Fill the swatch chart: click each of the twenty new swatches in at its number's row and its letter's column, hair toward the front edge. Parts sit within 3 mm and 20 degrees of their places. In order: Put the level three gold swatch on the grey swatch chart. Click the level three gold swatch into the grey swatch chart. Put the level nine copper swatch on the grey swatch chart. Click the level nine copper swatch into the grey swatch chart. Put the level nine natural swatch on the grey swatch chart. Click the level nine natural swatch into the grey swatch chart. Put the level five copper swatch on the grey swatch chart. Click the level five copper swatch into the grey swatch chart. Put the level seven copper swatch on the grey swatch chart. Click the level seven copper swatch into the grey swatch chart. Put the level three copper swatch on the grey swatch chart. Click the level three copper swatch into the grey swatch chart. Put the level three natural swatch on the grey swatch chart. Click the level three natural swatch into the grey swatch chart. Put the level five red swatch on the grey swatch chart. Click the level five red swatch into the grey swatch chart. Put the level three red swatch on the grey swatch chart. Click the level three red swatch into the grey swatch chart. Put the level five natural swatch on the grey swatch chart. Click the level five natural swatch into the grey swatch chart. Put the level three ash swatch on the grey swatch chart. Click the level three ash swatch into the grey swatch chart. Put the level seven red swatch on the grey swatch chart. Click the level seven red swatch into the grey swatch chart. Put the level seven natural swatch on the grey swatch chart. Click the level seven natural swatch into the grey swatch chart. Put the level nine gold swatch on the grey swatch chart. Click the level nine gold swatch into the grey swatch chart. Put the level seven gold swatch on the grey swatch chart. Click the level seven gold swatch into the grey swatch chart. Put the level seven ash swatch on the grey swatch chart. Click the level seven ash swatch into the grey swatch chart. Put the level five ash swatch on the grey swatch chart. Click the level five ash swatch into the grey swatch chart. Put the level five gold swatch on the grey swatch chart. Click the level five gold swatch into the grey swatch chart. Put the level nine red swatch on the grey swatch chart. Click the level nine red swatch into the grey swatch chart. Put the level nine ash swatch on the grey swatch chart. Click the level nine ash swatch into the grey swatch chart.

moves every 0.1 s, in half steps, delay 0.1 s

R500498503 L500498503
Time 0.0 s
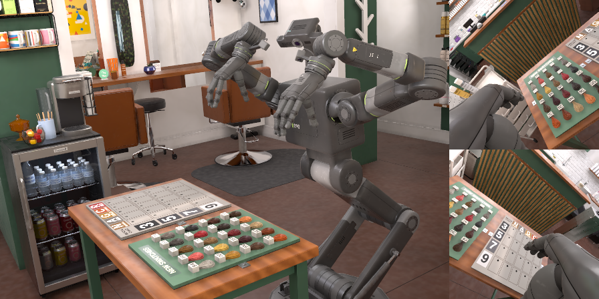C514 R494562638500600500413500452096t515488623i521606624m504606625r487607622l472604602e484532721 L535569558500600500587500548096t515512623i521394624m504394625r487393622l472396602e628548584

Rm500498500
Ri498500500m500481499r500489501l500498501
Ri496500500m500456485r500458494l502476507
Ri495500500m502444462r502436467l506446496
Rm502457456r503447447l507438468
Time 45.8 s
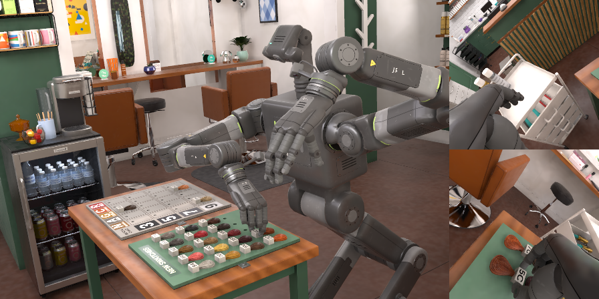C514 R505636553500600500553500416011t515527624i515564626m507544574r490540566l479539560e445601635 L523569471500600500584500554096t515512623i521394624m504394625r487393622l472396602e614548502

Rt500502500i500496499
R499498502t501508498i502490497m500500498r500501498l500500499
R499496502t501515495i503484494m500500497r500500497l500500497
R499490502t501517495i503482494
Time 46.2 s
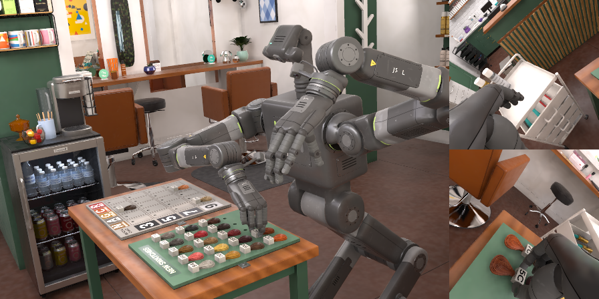C514 R505636553500600500553500416010t515529624i516563626m507544573r490540565l479540558e445601635 L523569471500600500584500554096t515512623i521394624m504394625r487393622l472396602e614548502

R499484502t501518495i502482494m500500497r500500497
R501474503m500500497r500500497l501501498
R498466505i503482494m500500497l501501498
R480458520m500500497r500500497l501501498
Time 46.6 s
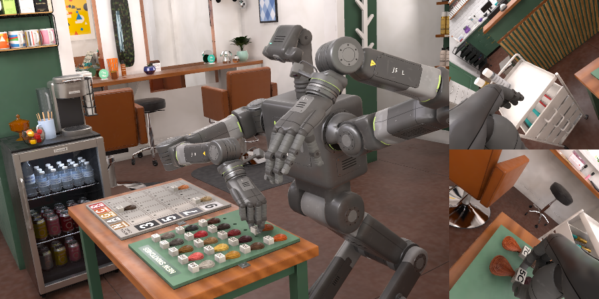C514 R504632553500600500553500415009t515529624i515562626m507544569r490540561l479540555e445599634 L523569471500600500584500554096t515512623i521394624m504394625r487393622l472396602e614548502

R458458540m500500497l500500498
R429470564
R410486582m500500497r500501497l500500498
R397496592
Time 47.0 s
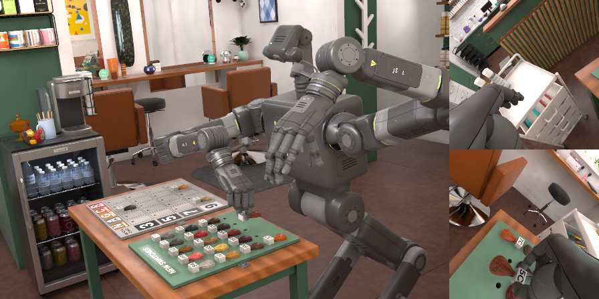C514 R492626564500600499553499415009t515529624i515562626m507544566r490540559l479540553e440597649 L523569471500600500584500554096t515512623i521394624m504394625r487393622l472396602e614548502

R397498592m500500497l500501498
R398498590e500492621
R401498589m500501498r500501499e507488615
R397498592e516488610
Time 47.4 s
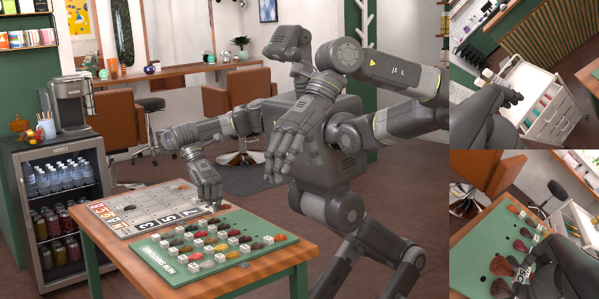C514 R471626582500600499553499415009t515529624i515562626m507544563r490541557l478541552e439596675 L523569471500600500584500554096t515512623i521394624m504394625r487393622l472396602e614548502

R399500593
R397500592t502518495r500501499
R398500590
R398500590
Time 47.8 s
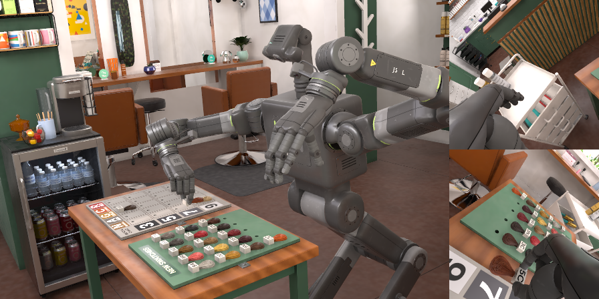C514 R451626600500600499553499415010t515529624i515562626m507545563r490542556l478541551e444595693 L523569471500600500584500554096t515512623i521394624m504394625r487393622l472396602e614549502

R397498592
R397498592e521484547
R397498592e517484536
R398498590502500501500e510484522
